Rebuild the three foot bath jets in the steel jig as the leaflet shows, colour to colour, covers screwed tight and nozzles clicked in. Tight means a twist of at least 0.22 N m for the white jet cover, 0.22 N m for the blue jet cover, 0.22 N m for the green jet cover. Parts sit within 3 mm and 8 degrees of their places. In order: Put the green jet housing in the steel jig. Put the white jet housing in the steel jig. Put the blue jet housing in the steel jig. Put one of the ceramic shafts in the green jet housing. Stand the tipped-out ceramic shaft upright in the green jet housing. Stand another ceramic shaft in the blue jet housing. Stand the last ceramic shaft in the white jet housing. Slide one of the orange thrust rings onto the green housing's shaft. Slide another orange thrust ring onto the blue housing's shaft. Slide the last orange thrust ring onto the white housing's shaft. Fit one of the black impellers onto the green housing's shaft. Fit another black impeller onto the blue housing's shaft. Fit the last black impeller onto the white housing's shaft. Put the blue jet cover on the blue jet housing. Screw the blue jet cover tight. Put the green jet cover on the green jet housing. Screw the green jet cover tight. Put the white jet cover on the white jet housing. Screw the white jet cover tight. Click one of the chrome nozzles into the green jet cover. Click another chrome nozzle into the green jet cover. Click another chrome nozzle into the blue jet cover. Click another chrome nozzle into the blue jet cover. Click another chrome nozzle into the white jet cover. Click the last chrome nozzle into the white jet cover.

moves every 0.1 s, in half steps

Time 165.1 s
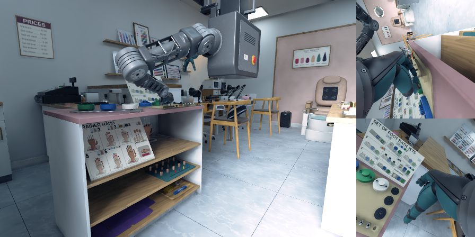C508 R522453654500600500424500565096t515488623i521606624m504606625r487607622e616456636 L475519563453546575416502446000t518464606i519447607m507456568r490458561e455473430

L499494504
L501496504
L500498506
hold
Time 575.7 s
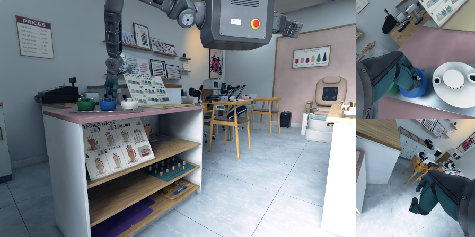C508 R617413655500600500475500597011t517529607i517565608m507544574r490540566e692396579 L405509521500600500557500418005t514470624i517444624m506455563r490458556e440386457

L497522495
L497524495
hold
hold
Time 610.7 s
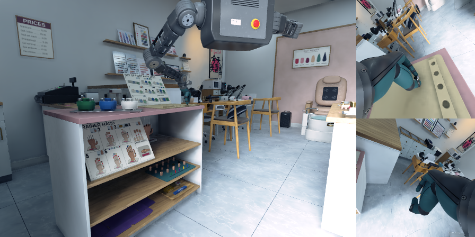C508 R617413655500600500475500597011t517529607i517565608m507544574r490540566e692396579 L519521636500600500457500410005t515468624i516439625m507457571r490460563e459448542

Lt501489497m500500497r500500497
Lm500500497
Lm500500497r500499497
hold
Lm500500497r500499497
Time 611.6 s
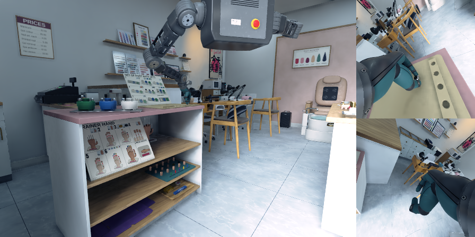C508 R617413655500600500475500597011t517529607i517565608m507544574r490540566e692396579 L519521636500600500457500410005t515468624i516439625m507456564r490458557e459448542

L500486500m500499499r500499499
L498472499
L491458489
L479454473500498500500
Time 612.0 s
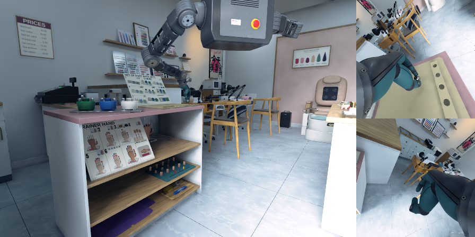C508 R617413655500600500475500597011t517529607i517565608m507544574r490540566e692396579 L518514634500600500457500410006t515468624i516439625m507455563r490457556e457446541

L463458451500496500500e448474457
L449466433500494500500e441470440
L442474422500494500500
L439480417500494500500
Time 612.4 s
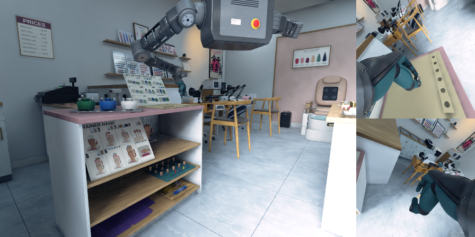C508 R617413655500600500475500597011t517529607i517565608m507544574r490540566e692396579 L507507619500600501461501408006t515468624i516439625m507455563r490457556e445441529

L438484414498494499500
L436486414498492499500
L434486413500492500500
L436486414500492500500
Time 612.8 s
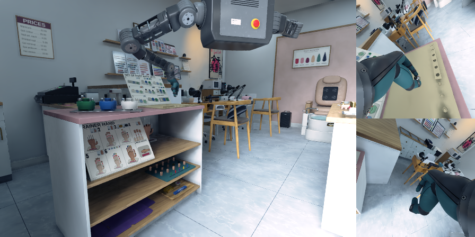C508 R617413655500600500475500597011t517529607i517565608m507544574r490540566e692396579 L493504600500600501466501406006t515468624i516439625m507455563r490457556e434432509

L436488414498490499500
L436488414498490499500
L436486414500492500500
L437486412499492502500
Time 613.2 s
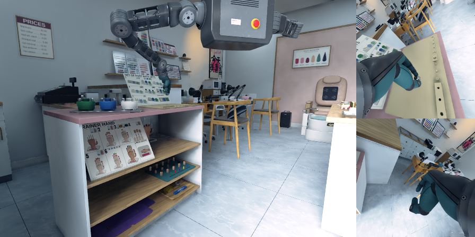C508 R617413655500600500475500597011t517529607i517565608m507544574r490540566e692396579 L479501581500600501473501404006t515468624i516439625m507455563r490457556e429416490

L437488412498490501500
L436488414498490499500
L436486414500492500500
L437488412500492500500e525418437
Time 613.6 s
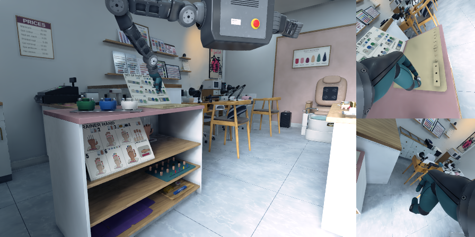C508 R617413655500600500475500597011t517529607i517565608m507544574r490540566e692396579 L465498562500600500480500402006t515468624i516439625m507455563r490457556e431396475

L439488413500492500500t502489497i501510497
L436486414500492500500
L436488414498492499500
L438490414498492499500
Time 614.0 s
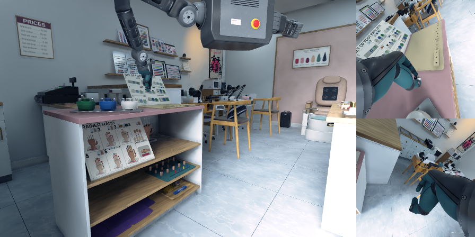C508 R617413655500600500475500597011t517529607i517565608m507544574r490540566e692396579 L451495543500600500487500401006t516468624i516439625m507455563r490457556e438380463

L443496420
L447500428500496500500
L456508439
L465516450498498499500
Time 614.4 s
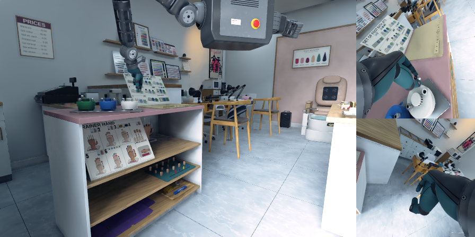C508 R617413655500600500475500597011t517529607i517565608m507544574r490540566e692396579 L440496528500600500489501401005t516468624i516439625m507455563r490457556e444372459

L477526466498498499500
L486532483
L495530494
L501522498
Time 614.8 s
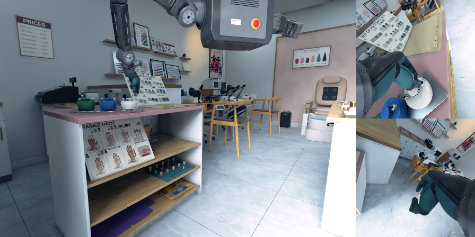C508 R617413655500600500475500597011t517529607i517565608m507544574r490540566e692396579 L438502525501600500490500400005t516468624i516439625m507455563r490457556e442376459

hold
hold
L499500502
hold
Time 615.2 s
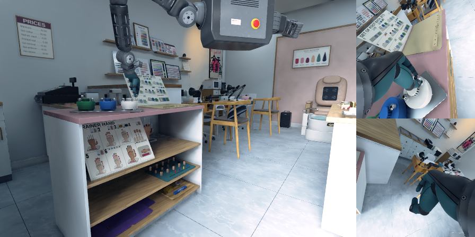C508 R617413655500600500475500597011t517529607i517565608m507544574r490540566e692396579 L438503525500600500490500400005t516468624i516439625m507455563r490457556e442377458

L500500500
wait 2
L499508496502500501500
L498514491
L500516494502500501500
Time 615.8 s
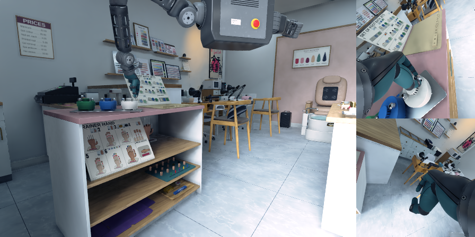C508 R617413655500600500475500597011t517529607i517565608m507544574r490540566e692396579 L437504524500600501490501400005t516468624i516439625m507455563r490457556e442379457

L499512498
L498506499
hold
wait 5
L499502502
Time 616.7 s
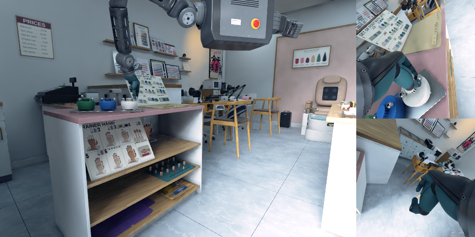C508 R617413655500600500475500597011t517529607i517565608m507544574r490540566e692396579 L437506523500600501490501400005t516468624i516439625m507455563r490457556e442380457

hold
L501504502
L501504502
L499504502
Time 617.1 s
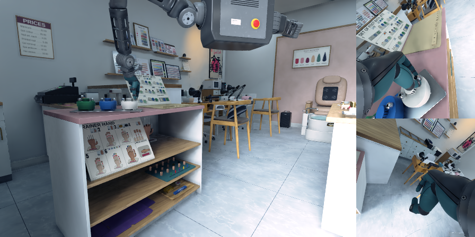C508 R617413655500600500475500597011t517529607i517565608m507544574r490540566e692396579 L437507524500600501490501400005t516468624i516439625m507455563r490457556e441381457

Lt500489497
L500502500
L500504500
L500506500
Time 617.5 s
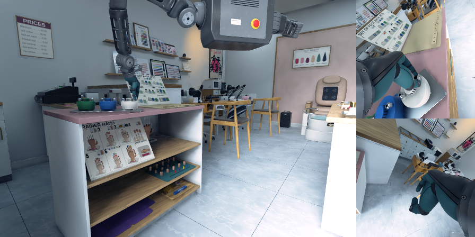C508 R617413655500600500475500597011t517529607i517565608m507544574r490540566e692396579 L437507524500600501490501400005t515467624i516439625m507455563r490457556e441382457

L500506500
hold
hold
hold
L500504500t502482494i503519493r500500501
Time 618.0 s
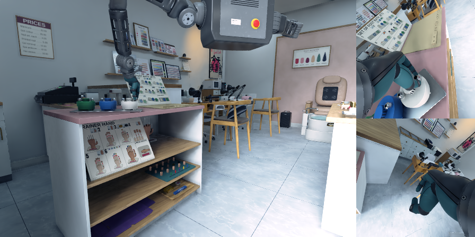C508 R617413655500600500475500597011t517529607i517565608m507544574r490540566e692396579 L437508524500600501490501400005t515467624i516439625m507455563r490457556e441383457

L498508499t503472489i505528488
L499510498t503471488i505529487
L499512498500500500500
L497516497r500500499
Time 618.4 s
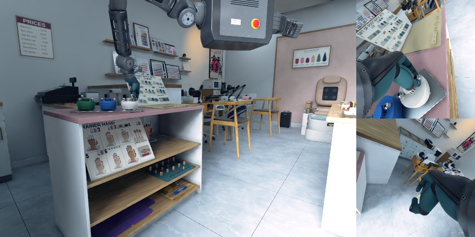C508 R617413655500600500475500597011t517529607i517565608m507544574r490540566e692396579 L437509524500600502490502400004t515467624i517440625m507456563r490457557e441383456

L497516497
L497518497
L497520497
L497520495
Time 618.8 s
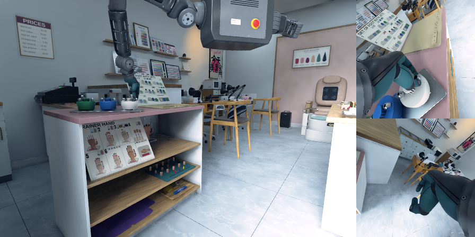C508 R617414655500600500475500597011t517529607i517565608m507544574r490540566e692396579 L437509524500600502490502401004t516467624i517440625m507456563r490457556e441384456

hold
L499520496
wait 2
L501516498t501478492i503522491m500499499
L501510498t501483494i502518493
L502504499t500486496i500514495
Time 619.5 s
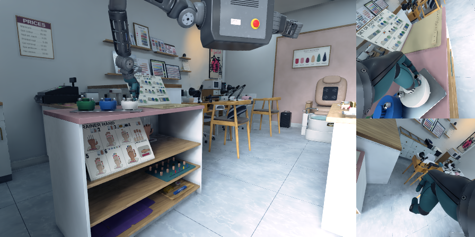C508 R617414655500600500475500597011t517529607i517565608m507544574r490540566e692396579 L437509524500600502490502400005t516467624i519440625m507455562r490457556e441384457

L502500499t500489497i499512496
L498496499t500490497i501510497
L496492499t501491498i502508498
Lt501492498i501508498
